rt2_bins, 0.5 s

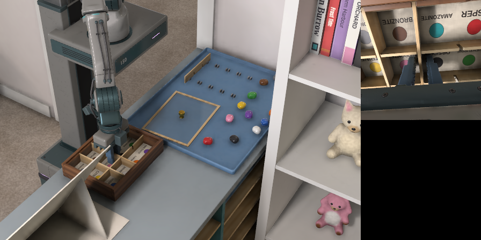R 423 -447 26, 1 0 -100, -1 100 0, 18. Base. Camera 1302 -1418 1291, -42 63 -65, 84 55 0

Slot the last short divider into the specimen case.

0 127 141 171 128 128 133 195 128 128 128
